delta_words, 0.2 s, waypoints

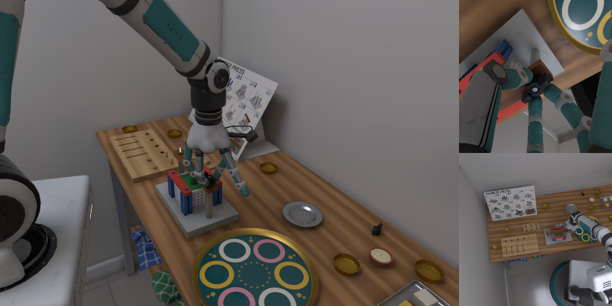R -36 445 674, 1 100 0, -86 1 -50, 22, tips 0 -19 146, 109 -35 132, 10 14 147, -13 17 146, -112 -37 129. Base. Camera 1416, 2 49 87, 100 -3 0

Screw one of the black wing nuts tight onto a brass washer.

R down 1 away 1 cw 1 close 8t500504500i504499496m496495499r503497500l500500500 B500500500
